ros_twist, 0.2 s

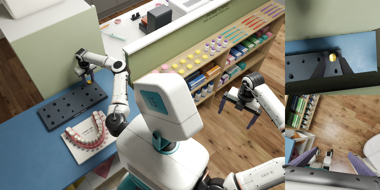R 412 -154 293, 0 0 -100, 0 -100 0, 128. L 294 751 51, 2 10 -100, 97 -23 0, 45. Base. Camera -284 -199 1235, 47 40 -79, 61 -79 -4

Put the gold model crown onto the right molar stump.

right_twist: {linear: {x: 0.000, y: 0.000, z: 0.000}, angular: {x: 0.00, y: 0.00, z: 0.00}}
right_gripper: {position: 0.128}
left_twist: {linear: {x: 0.000, y: 0.000, z: -0.029}, angular: {x: 0.00, y: 0.00, z: 0.00}}
left_gripper: {position: 0.045}
cmd_vel: {linear: {x: 0.000, y: 0.000}, angular: {z: 0.00}}
